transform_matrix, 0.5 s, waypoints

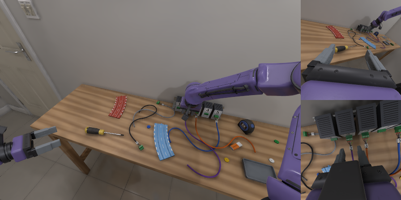R 554 -355 883, 32 -21 -93, -55 -84 0, 40. L 529 281 941, 38 -90 -22, -89 -42 19, 94. Base. Camera 130 -22 1416, 72 -20 -67, -27 -96 0
right matrix: 0.776 -0.546 0.317 0.554 -0.505 -0.838 -0.206 -0.355 0.378 0.000 -0.926 0.883; gripper: 0.040
left matrix: 0.269 -0.885 0.379 0.529 -0.123 -0.422 -0.898 0.281 0.955 0.195 -0.222 0.941; gripper: 0.094
base: 0.000 0.000 0.000

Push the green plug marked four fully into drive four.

right matrix: 0.779 -0.545 0.311 0.547 -0.506 -0.838 -0.204 -0.351 0.372 0.002 -0.928 0.897
left matrix: 0.269 -0.885 0.380 0.529 -0.123 -0.422 -0.898 0.280 0.955 0.195 -0.222 0.941
